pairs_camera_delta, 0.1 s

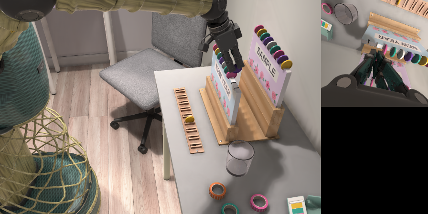R 238 -138 995, 44 63 64, -13 -66 74, 5. Camera 874, -2 -74 -67

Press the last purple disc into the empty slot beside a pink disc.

position x=-1 y=+5 z=+5 grip=-5
